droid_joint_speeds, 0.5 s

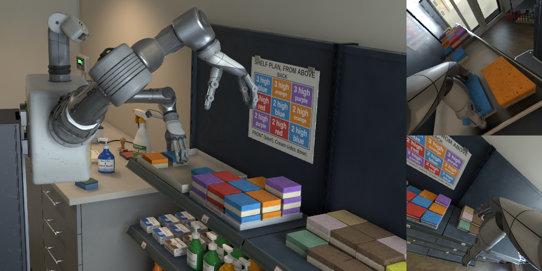R joints 143 102 -107 140 98 -77 64, 465 -313 417, 0 0 -100, 100 0 0, 104, tips 9 -10 133, 25 112 135, 7 113 135, -11 113 131. L joints 24 76 -23 90 114 -77 -72, 536 502 31, 0 0 -100, -17 99 0, 103, tips 9 8 133, 25 -114 134, 7 -110 135, -11 -109 131. Torso joints 920. Base. Camera -84 -1800 733, 30 92 -25, 95 -30 3

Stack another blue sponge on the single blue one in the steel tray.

[0.00, 0.00, 0.00, 0.00, 0.00, 0.00, 0.00, 0.00, 0.000, 0.000, 0.000, 0.000, 0.000, 0.000, 0.000, 0.000, 0.000, 0.000, 0.000, 0.000, 0.11, 0.06, 0.04, 0.14, 0.04, -0.05, 0.21, 0.17, 0.000, 0.000, 0.000, -0.001, 0.003, 0.002, 0.000, 0.000, 0.000, 0.001, 0.004, 0.001, 0.000, 0.000, 0.000, 0.000]
